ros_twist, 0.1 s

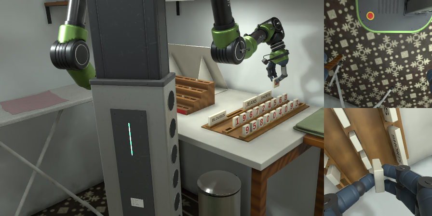R 508 -425 1001, 32 6 -95, 66 70 27, 5, tips 0 -11 144, 12 12 146, -12 12 147. L 92 221 773, 2 0 -100, -100 9 -2, 126, tips 0 75 145, 12 -74 147, -12 -74 147. Base. Camera -1035 -438 1398, 88 33 -33, 33 -94 -7

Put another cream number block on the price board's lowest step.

right_twist: {linear: {x: -0.047, y: 0.238, z: 0.018}, angular: {x: 0.26, y: -0.31, z: -0.58}}
right_gripper: {position: 0.000}
right_thumb: {thumb_x: 0.000, thumb_y: 0.000, thumb_z: 0.000}
right_index: {index_x: 0.000, index_y: 0.000, index_z: 0.000}
right_middle: {middle_x: 0.000, middle_y: 0.000, middle_z: 0.000}
left_twist: {linear: {x: 0.000, y: 0.000, z: 0.000}, angular: {x: 0.00, y: 0.00, z: 0.00}}
left_gripper: {position: 0.126}
left_thumb: {thumb_x: 0.000, thumb_y: 0.000, thumb_z: 0.000}
left_index: {index_x: 0.000, index_y: 0.000, index_z: 0.000}
left_middle: {middle_x: 0.000, middle_y: 0.000, middle_z: 0.000}
cmd_vel: {linear: {x: 0.000, y: 0.000}, angular: {z: 0.00}}
